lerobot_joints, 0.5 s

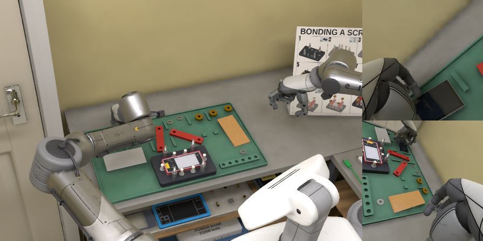R joints 89 89 -85 117 105 -45 -1, 611 -325 997, 0 0 -100, 71 71 0, 34, tips 14 16 125, 17 86 127, 7 47 80, -11 44 71. L joints 87 45 -95 91 55 -61 78, 781 144 870, -1 11 -99, -100 -1 1, 29, tips 15 -20 122, 16 -81 124, 7 -48 72, -11 -45 64. Torso joints 627. Base. Camera -352 408 2049, 67 -27 -69, -33 -94 5
{"right_j1.pos": 89.4, "right_j2.pos": 89.4, "right_j3.pos": -84.7, "right_j4.pos": 116.6, "right_j5.pos": 104.9, "right_j6.pos": -45.0, "right_j7.pos": -1.2, "right_grip.pos": 33, "right_thumb_x.pos": 13.7, "right_thumb_y.pos": 15.9, "right_thumb_z.pos": 125.5, "right_index_x.pos": 16.6, "right_index_y.pos": 86.3, "right_index_z.pos": 127.0, "right_middle_x.pos": 7.0, "right_middle_y.pos": 46.6, "right_middle_z.pos": 80.4, "right_ring_x.pos": -10.6, "right_ring_y.pos": 43.8, "right_ring_z.pos": 70.9, "left_j1.pos": 87.1, "left_j2.pos": 45.0, "left_j3.pos": -95.3, "left_j4.pos": 91.0, "left_j5.pos": 55.1, "left_j6.pos": -60.9, "left_j7.pos": 77.8, "left_grip.pos": 28, "left_thumb_x.pos": 14.6, "left_thumb_y.pos": -19.7, "left_thumb_z.pos": 122.4, "left_index_x.pos": 16.5, "left_index_y.pos": -81.0, "left_index_z.pos": 123.7, "left_middle_x.pos": 6.8, "left_middle_y.pos": -48.0, "left_middle_z.pos": 71.8, "left_ring_x.pos": -10.8, "left_ring_y.pos": -44.9, "left_ring_z.pos": 63.6, "t1.pos": 627.0, "forward.pos": 0.0, "left.pos": 0.0, "turn_left.pos": 0.0}

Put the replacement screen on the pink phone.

{"right_j1.pos": 89.3, "right_j2.pos": 89.4, "right_j3.pos": -84.8, "right_j4.pos": 116.7, "right_j5.pos": 104.8, "right_j6.pos": -44.9, "right_j7.pos": -1.1, "right_grip.pos": 33, "right_thumb_x.pos": 14.1, "right_thumb_y.pos": 16.3, "right_thumb_z.pos": 125.4, "right_index_x.pos": 16.1, "right_index_y.pos": 86.5, "right_index_z.pos": 126.8, "right_middle_x.pos": 7.0, "right_middle_y.pos": 46.6, "right_middle_z.pos": 80.5, "right_ring_x.pos": -10.6, "right_ring_y.pos": 43.8, "right_ring_z.pos": 70.7, "left_j1.pos": 91.2, "left_j2.pos": 47.1, "left_j3.pos": -93.0, "left_j4.pos": 93.4, "left_j5.pos": 59.7, "left_j6.pos": -64.2, "left_j7.pos": 75.5, "left_grip.pos": 13, "left_thumb_x.pos": 14.5, "left_thumb_y.pos": -24.5, "left_thumb_z.pos": 121.1, "left_index_x.pos": 17.0, "left_index_y.pos": -76.9, "left_index_z.pos": 122.7, "left_middle_x.pos": 6.8, "left_middle_y.pos": -48.0, "left_middle_z.pos": 71.7, "left_ring_x.pos": -10.8, "left_ring_y.pos": -44.8, "left_ring_z.pos": 63.6, "t1.pos": 627.4, "forward.pos": 0.2, "left.pos": -0.2, "turn_left.pos": 0.0}
